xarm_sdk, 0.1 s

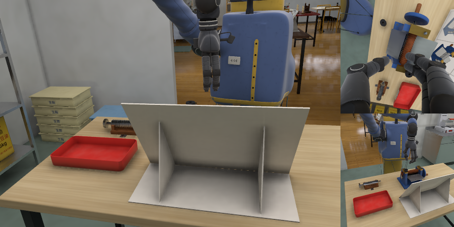R 694 2 215, 0 1 -100, 91 43 1, 39, tips 0 -32 176, 15 30 178, -15 30 178. Camera 1589 311 492, -82 -43 -38, -44 89 -7
arm.set_servo_cartesian([694.5, 1.8, 214.6, 179.7, -0.6, 115.2])
arm.set_gripper_position(220)
arm.move_thumb(0.0, -31.6, 176.2)
arm.move_index(15.2, 30.3, 177.8)
arm.move_middle(-15.2, 30.3, 178.0)

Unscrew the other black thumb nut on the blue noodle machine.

arm.set_servo_cartesian([737.9, -25.3, 213.0, 179.5, -0.2, 98.9])
arm.set_gripper_position(223)
arm.move_thumb(0.0, -31.9, 176.3)
arm.move_index(15.2, 30.8, 178.1)
arm.move_middle(-15.2, 30.6, 178.0)
